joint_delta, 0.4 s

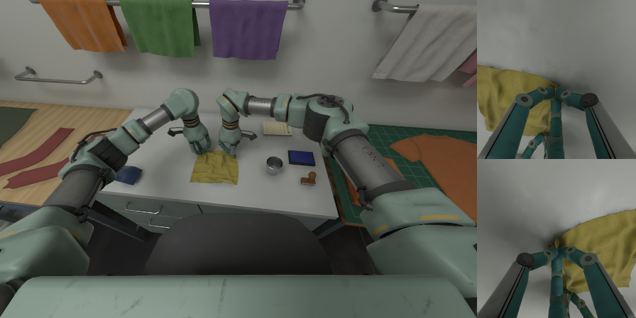R joints 85 3 -99 67 -117 92 83, 557 34 445, 0 4 -100, -69 73 3, 0, tips 0 -5 147, 7 7 147, -5 3 142. L joints 67 27 -66 81 111 -121 -53, 567 163 445, -1 -5 -100, 79 61 -4, 2, tips 0 7 146, 8 -6 147, -9 -6 145. Torso joints 347. Base. Head 0 52. Camera 104 1 973, 62 0 -79, 0 -100 0

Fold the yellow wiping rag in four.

R513509509520504504507506t500516490i478485484m509494494 L516506499507525493509505t500484490i479514485m518511488 B500500500
